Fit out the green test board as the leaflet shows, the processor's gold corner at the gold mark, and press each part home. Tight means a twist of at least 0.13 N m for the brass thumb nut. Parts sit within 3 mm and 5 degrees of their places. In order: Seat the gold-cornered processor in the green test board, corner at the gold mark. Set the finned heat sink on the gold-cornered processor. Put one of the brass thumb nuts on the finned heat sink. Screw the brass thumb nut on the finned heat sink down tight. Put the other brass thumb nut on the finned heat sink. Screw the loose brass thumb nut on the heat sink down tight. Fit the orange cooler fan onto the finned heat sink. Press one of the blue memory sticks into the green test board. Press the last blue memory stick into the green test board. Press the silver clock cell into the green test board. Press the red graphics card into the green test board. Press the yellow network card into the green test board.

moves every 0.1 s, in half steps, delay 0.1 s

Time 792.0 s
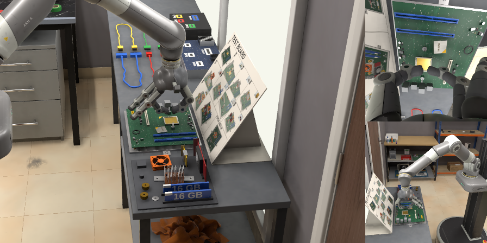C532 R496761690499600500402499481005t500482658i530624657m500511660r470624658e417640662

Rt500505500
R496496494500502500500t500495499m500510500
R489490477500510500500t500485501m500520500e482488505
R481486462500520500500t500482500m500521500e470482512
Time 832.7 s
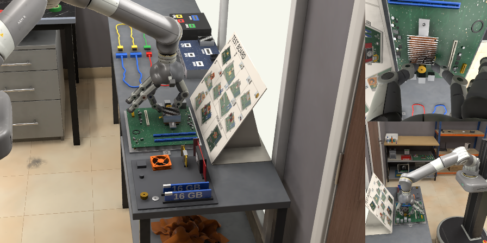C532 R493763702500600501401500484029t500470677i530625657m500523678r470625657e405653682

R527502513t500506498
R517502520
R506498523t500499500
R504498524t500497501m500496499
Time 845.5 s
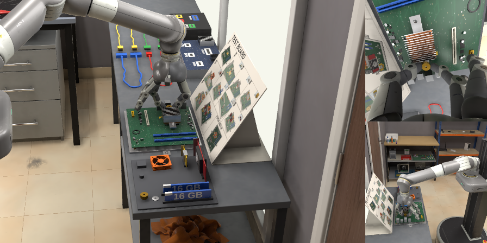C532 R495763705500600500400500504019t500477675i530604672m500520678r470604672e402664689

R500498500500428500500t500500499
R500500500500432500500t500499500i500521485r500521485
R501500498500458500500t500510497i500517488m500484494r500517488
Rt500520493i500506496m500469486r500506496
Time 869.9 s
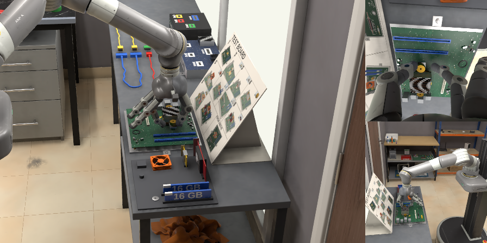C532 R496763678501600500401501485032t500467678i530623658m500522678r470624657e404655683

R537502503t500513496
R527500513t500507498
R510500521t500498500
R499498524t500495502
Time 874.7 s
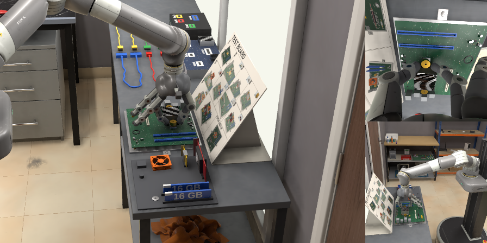C532 R497763682501600500401501485025t500472677i530623659m500521678r470624657e404657684

R492500476t500505499m500502500
R492500471t500507498
R490502475t500509498
R498502481t500511497
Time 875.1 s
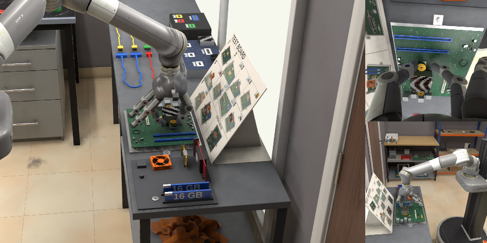C532 R496763678501600500401501485031t500468677i530623659m500523678r470624657e404655683

R523500494t500512497
R538500503t500511497
R530502512t500504499
R510500521t500498501
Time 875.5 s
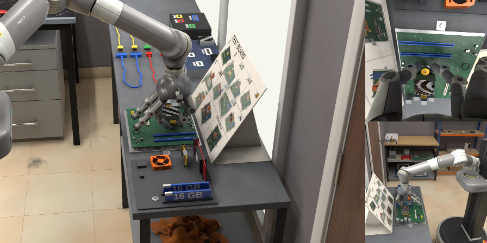C532 R501763677500600500401500485020t500479675i530623659m500523678r470624657e409658682

R497498523t500496501
R496500527t500496501
R498502526m500495499
R494500517m500494498
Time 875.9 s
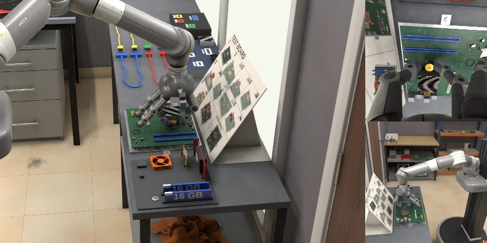C532 R501763681500600500401500485028t500476675i530623659m500527679r470624657e408659683

R478500505m500493498
R469500496m500494498
R472500488m500498500
R485498481m500501501
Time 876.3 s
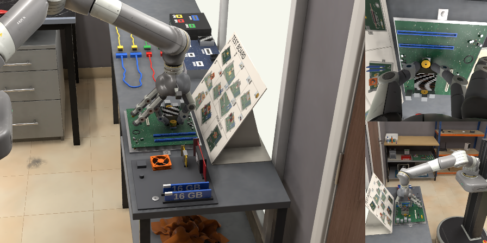C532 R497763682500600500401500485025t500473676i530623659m500521677r470624657e405657684

R490500475t500504499m500502501
R492500471t500507498
R490502475t500509498
R498502481t500512497
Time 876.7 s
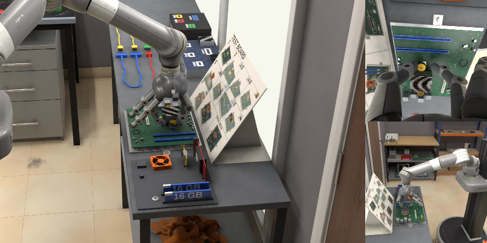C532 R496763678501600500401501484031t500468677i530623659m500522678r470624657e404655683

R524500492t500513497
R538500503t500512497
R527502513t500504499
R510500521t500497501
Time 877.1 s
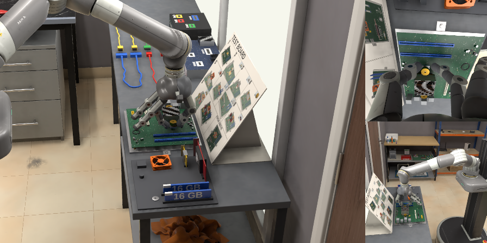C532 R501763677500600500401500485019t500480675i530623659m500522678r470624657e409658682

R499498524t500495501
R496500525
R496500525m500495499
R493500519m500494498
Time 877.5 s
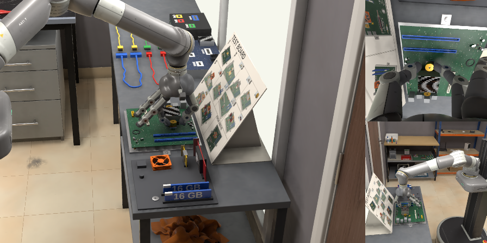C532 R501763682500600500401500485028t500476675i530623659m500527679r470624657e408659683

R479500505m500493498
R470500498
Rt500502500m500498500
R492500503m500501501
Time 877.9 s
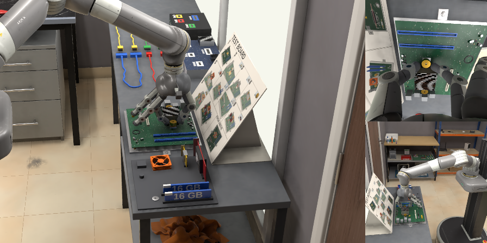C532 R497763682501600500401500485025t500473676i530623659m500521677r470624657e405657684

hold
Rt500503499m500502500
R495500502t500504499m500501500
R489502495
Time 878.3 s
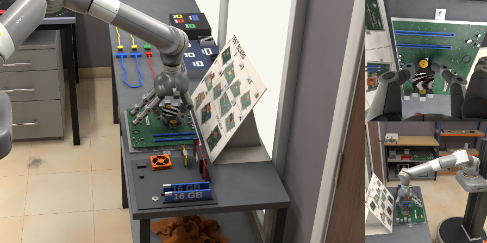C532 R497763682500600500401500485027t500473676i530623659m500523678r470624657e405657684

R487502487
R488502479t500506499
R491502473t500509498e498498499
R489502472t500511497e497498501
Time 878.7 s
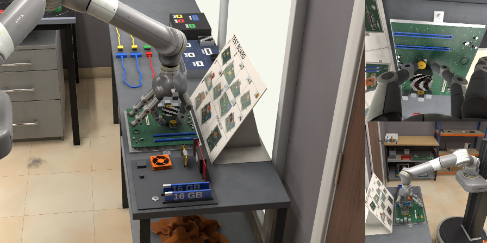C532 R496763679501600500401501484031t500468678i530623659m500523678r470624657e404655684

R496504480t500513497
R520502492t500514496
R536502504t500514496
R527500513
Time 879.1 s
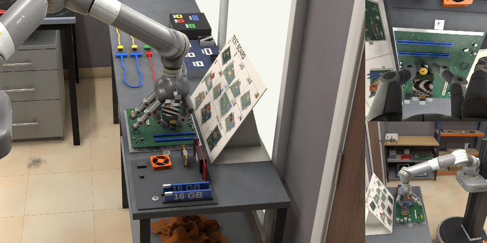C532 R499763677500600500401500485022t500478675i530623659m500523678r470624657e406656683

R510500521t500498501
R499500524t500494502
R496500525t500493502
R498500521m500495499
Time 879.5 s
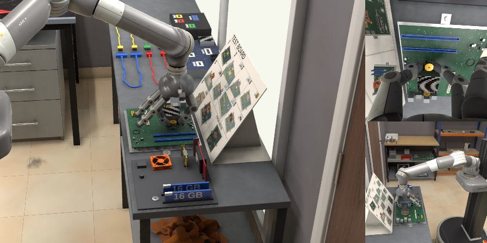C532 R501763682500600500401500485026t500477675i530623659m500527679r470624657e408659683

R494498517m500494498
R479498507
R467500499t500499500m500495498
R471500490m500499500
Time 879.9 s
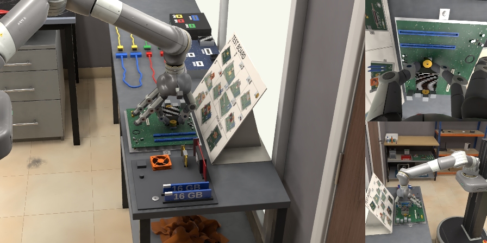C532 R497763682501600500401501485025t500473676i530623659m500521677r470624657e405658685

R483500485m500501501
R491500478m500502501
R491500473t500507499
R490502471t500510498
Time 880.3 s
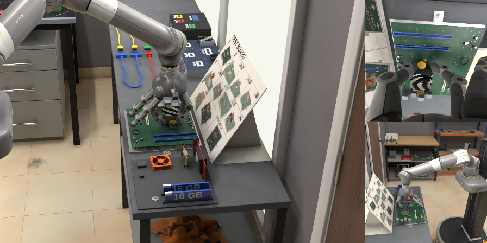C532 R496763680501600500401501484031t500467677i530623659m500522678r470624657e404656684

R498502481t500512497
R521502493t500514497
R537502503t500513497
R528500512t500507498
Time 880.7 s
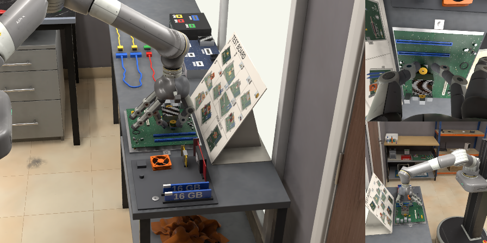C532 R500763677500600500401500485021t500478675i530623659m500522678r470624657e408658682

R510500521t500499500
R498500526t500496501
R496500527t500495501
R497500523m500495499
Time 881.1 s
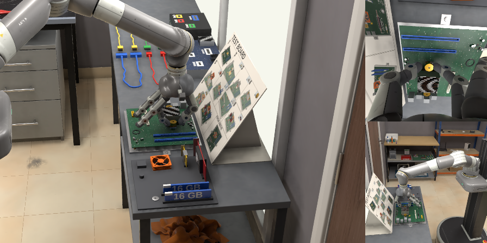C532 R501763682500600500401500485026t500477675i530623659m500527679r470624657e408659683

R494500517
R479500505m500495499
R467500499
R470500492m500499499
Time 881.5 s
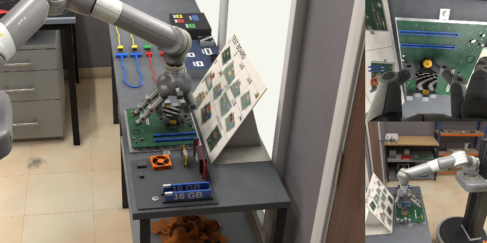C532 R498763683500600500401500485025t500473676i530623659m500522678r470624657e406659684

R483500485t500502500m500501500
R491500478m500502500
R491500473t500507499
R490502471t500509498
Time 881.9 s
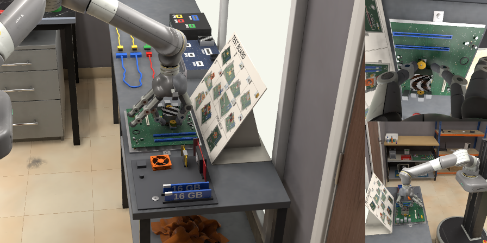C532 R496763680501600500401501484032t500467678i530623658m500522678r470624657e404655684

R498502477t500512497
R521502490t500514496
R535500497t500514496
R525500499
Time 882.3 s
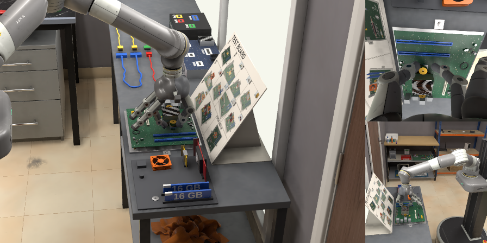C532 R500763677500600500401500485022t500478675i530623658m500523678r470624657e408657682

Rt500499500
Rt500496501
Rt500495502
R499500502500494500500
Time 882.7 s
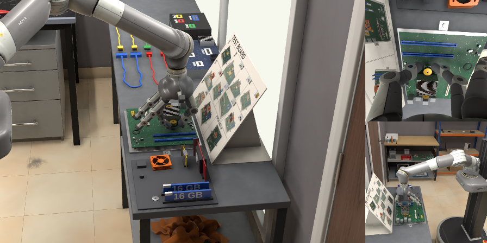C532 R501763677500600500401500485022t500477675i530623658m500523678r470624657e409658682

R497500505500484500500
R494500508500476500500
R493500510500472500500t500499500
R493500510500470500500
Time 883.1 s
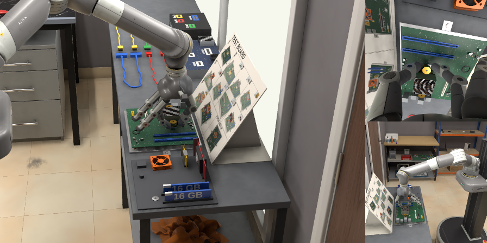C532 R500763679500600500405500468024t500475676i530623658m500523678r470624657e408656681

R493500510500472500500
R494498508500476500500t500505500i500502498m500496500
hold
R498500504t500505500m500496500
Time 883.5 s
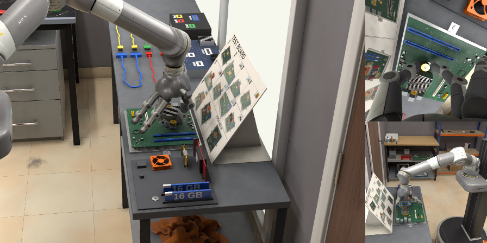C532 R499763680500600500412500453020t500477676i530623659m500520678r470624657e408654680

Rt500502499i500502498
Rt500510496i500499500m500487495r500498502
Rt500520491i500497503m500472486r500495505
Rt500527487i500494505m500463479r500492506
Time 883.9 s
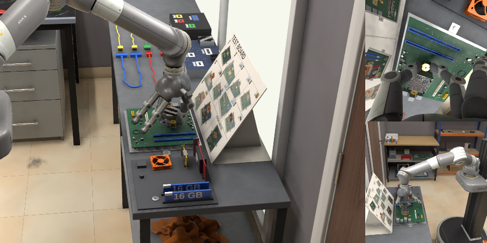C532 R499763680500600500411500453015t500479676i530619662m500517677r470623659e408654680

Rt500527487i500493505r500492507
Rt500527487i500492506m500463480r500492506
Ri500493505r500492506
R496500503500508500500i500493505r500492505
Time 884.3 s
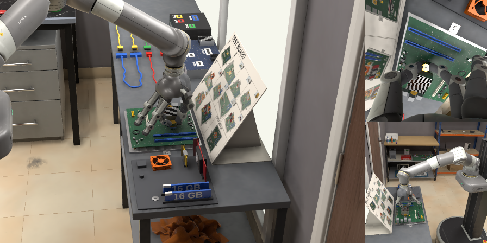C532 R499763680500600500412500453014t500479675i530612667m500517676r470614666e408654680

R496500503502532501500i500495503r500492505
R496500503502550501500i500498501r500493504
R498498504500558500500r500493504
R496498503500560500500i500497501r500494503
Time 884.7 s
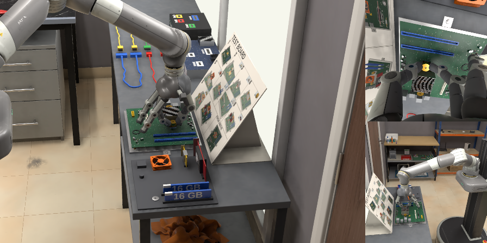C532 R499763680500600500401500483014t500479675i530607671m500516676r470603672e407657683

R498500504500558500500i500496502r500495503e489530521
R498500504500550500500t500517493i500498501m500477489r500499501
R498498504500526500500t500503499i500503499m500496499r500502499
R499500502500504500500t500499500m500501500r500503498
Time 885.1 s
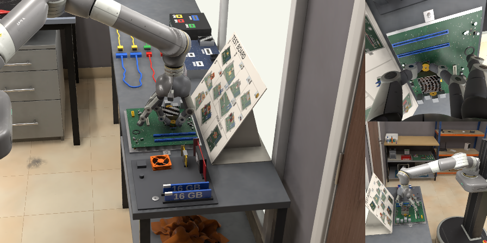C532 R499763680500600500401500516014t500479675i530604672m500517677r470600675e405661686

R499500502500490500500t500498500i500502499m500502500
R499500502500472500500
R499500502500450500500
R498500499500434500500
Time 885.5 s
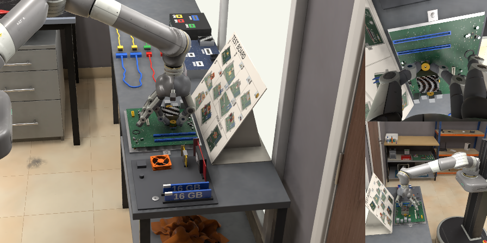C532 R498763681500600500400500494019t500476676i530607671m500519677r470603673e406659684

R501498498500428500500
R500498500502438501500t500499500i500518486m500498501r500522484
R500500500500468500500m500502501
R499500502500492500500t500508498i500512490m500490497r500515489
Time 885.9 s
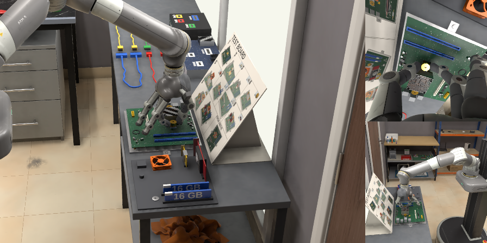C532 R499763680500600500412500453021t500475676i530619662m500519678r470618662e408654681

Rt500519493i500499501m500475488r500498501
Rt500528488i500492506m500462479r500492506
Rm500463479r500492506
Rt500526488i500492506m500463480r500492505
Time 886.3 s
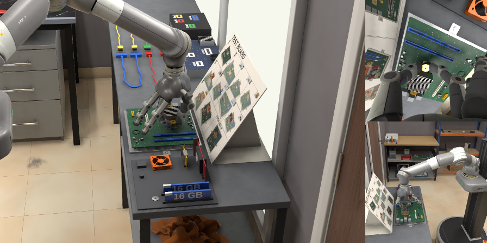C532 R499763680500600500412500453014t500479675i530615665m500517676r470615664e408654680

Ri500492505r500492505
R496498504500510500500i500492505r500492505
R496498504500532500500i500492505r500493504
R497498505502552501500i500492505r500493504
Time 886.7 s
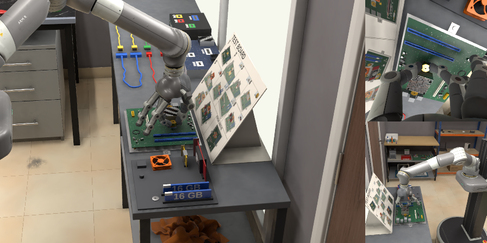C532 R499763680500600500408500462014t500479675i530607670m500516676r470606670e408655681

R496498507502560501500i500492505r500494504
R496498507500560500500i500493504r500495503
R498498508500560500500i500496502r500494503
R498500504500550500500t500516494i500499500m500477490r500497501
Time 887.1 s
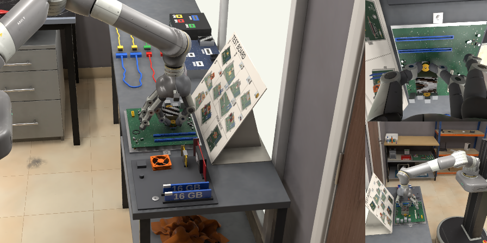C532 R499763680500600500400500505013t500479675i530598675m500516676r470599674e406660685

R498498504501528498500t500503499i500502499m500496499r500502499
R499500502500506500500t500499500i500503498m500501500r500504498
R499500502500490500500t500498500m500502500
R500500500500474500500
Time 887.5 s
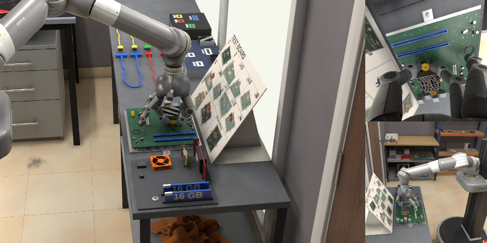C532 R499763680500600500401500514017t500477675i530600674m500518677r470601673e405661686

R498500499500450500500i500501500
R500500500502432501500
R500498500500428500500t500501499
R500498500500440500500i500523484r500523484
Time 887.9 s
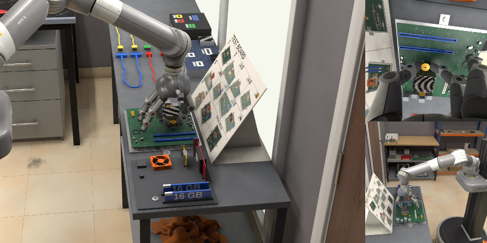C532 R499763680500600500406500466020t500476675i530601674m500519677r470601673e407655682

R500500500500468500500t500512496i500519487m500483494r500519488
Rt500522491i500507495m500469485r500507496
Rt500526488i500496503m500463479r500494505
Ri500492506m500464480
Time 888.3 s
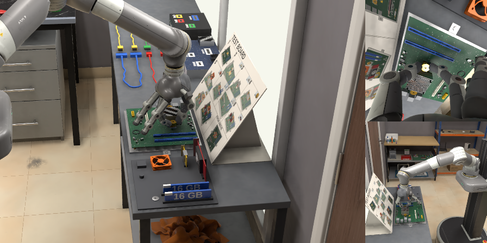C532 R499763680500600500412500453014t500478674i530615665m500516676r470615664e408654680

Rt500525489i500492505m500464480r500492505
R496498504500510500500i500492505r500492505
R496498504500532500500i500492505r500492505
R498498504502552501500i500492505r500492505
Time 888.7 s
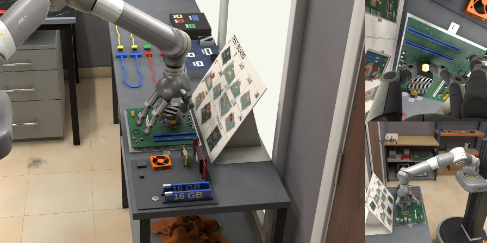C532 R499763680500600500408500462014t500478674i530606671m500516676r470606671e408655681

R498498504502560501500i500493504r500492504
R497500505500560500500
R497498510501560498500m500464480r500495502e484528523
R497498510501550498500i500498501r500496502
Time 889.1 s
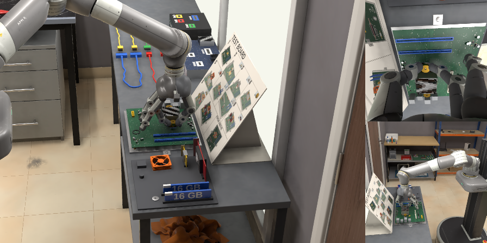C532 R499763679500600500400500505013t500480674i530599675m500516676r470598675e406660685

R499498511500528500500
R500498509502510501500
hold
hold
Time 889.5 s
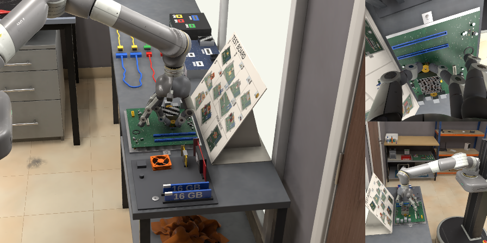C532 R498763679500600500401500516013t500480674i530598675m500516676r470595676e405661686

R500500500500500500500
hold
hold
hold
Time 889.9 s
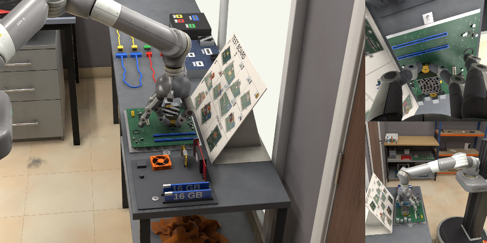C532 R498763679500600500401500515012t500480674i530598675m500516676r470595676e406661686

R500500500500500500500
hold
hold
hold
R500500500500500500500
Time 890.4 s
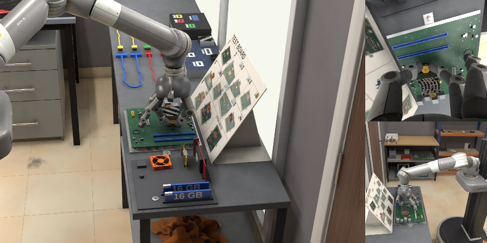C532 R498763679500600500401500514012t500480674i530598675m500515676r470595676e406661686

hold
hold
hold
R501498507501506498500t500521490i500499500m500468483
R501498512t500510497m500485494
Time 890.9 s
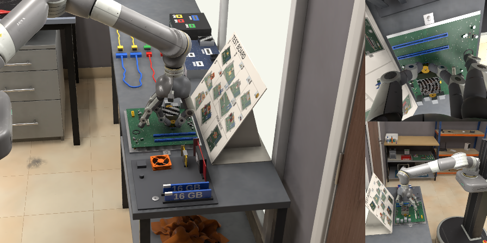C532 R498763679500600499401500513012t500480674i530598675m500515676r470595676e406661686

R501498512503496499500t500499500i500501500m500499500
R500500509502480501500t500498500i500501500m500501500
R500500509500458500500
R499500506500436500500
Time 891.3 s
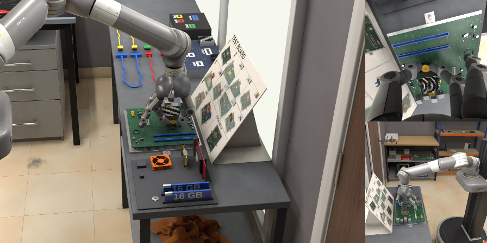C532 R498763680500600500400500504018t500477675i530599675m500518677r470595676e406659684

R498498504500426500500
R500498500500432500500t500503499i500526482m500496499r500529481
R501500498500460500500t500513496i500521486m500481493r500524485
R499500502502486501500t500522491i500508494m500467483r500512493
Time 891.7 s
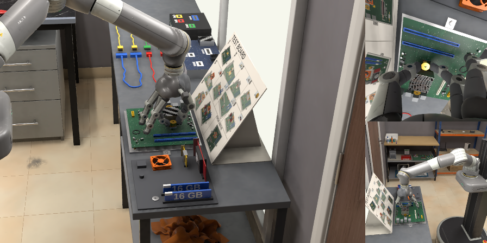C532 R499763680500600500410500455017t500477675i530611668m500518677r470609669e408654681

R498500504t500525489i500496503m500464480r500492505
Rt500525489i500492506m500463480r500492505
Rt500525489i500492505r500492505
R498500504498504499500i500492505r500492505
